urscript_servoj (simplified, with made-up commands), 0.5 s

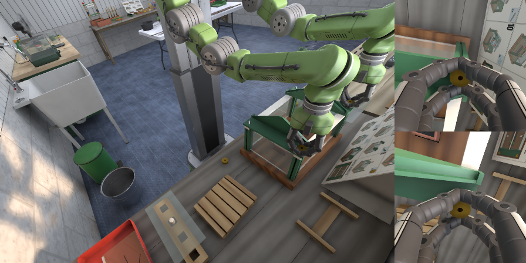R joints -5 27 22 53 135 127 123, 616 -155 202, 0 0 -100, 96 28 0, 0, tips 19 -3 145, 18 3 145, -18 4 145, -18 -3 145. L joints -5 27 24 49 44 -125 -123, 619 147 202, 0 0 -100, 99 13 0, 0, tips 20 1 145, 18 -5 145, -18 -2 145, -18 4 145. Torso joints 835. Base. Camera 751 -569 661, -64 36 -68, 61 77 -17
right: servoj([-0.0812, 0.4752, 0.3776, 0.9260, 2.3516, 2.2179, 2.1526])
right: rq_move(255)
right: set_thumb([0.019, -0.003, 0.145])
right: set_index([0.018, 0.003, 0.145])
right: set_middle([-0.018, 0.004, 0.145])
right: set_ring([-0.018, -0.003, 0.145])
left: servoj([-0.0924, 0.4713, 0.4266, 0.8596, 0.7722, -2.1873, -2.1474])
left: rq_move(255)
left: set_thumb([0.020, 0.001, 0.145])
left: set_index([0.018, -0.005, 0.145])
left: set_middle([-0.018, -0.002, 0.145])
left: set_ring([-0.018, 0.004, 0.145])
set_torso([0.835])
set_base([0.000, 0.000, 0.0000])

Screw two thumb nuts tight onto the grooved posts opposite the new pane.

right: servoj([-0.0811, 0.4952, 0.3135, 0.9889, 2.3372, 2.2433, 2.7546])
right: rq_move(253)
right: set_thumb([0.018, -0.011, 0.146])
right: set_index([0.018, 0.011, 0.146])
right: set_middle([-0.018, 0.011, 0.146])
right: set_ring([-0.018, -0.011, 0.146])
left: servoj([-0.0933, 0.4879, 0.3725, 0.9105, 0.7801, -2.2032, -2.7562])
left: rq_move(252)
left: set_thumb([0.019, 0.012, 0.146])
left: set_index([0.018, -0.012, 0.145])
left: set_middle([-0.018, -0.011, 0.146])
left: set_ring([-0.018, 0.011, 0.145])
set_base([0.000, 0.000, 0.0001])
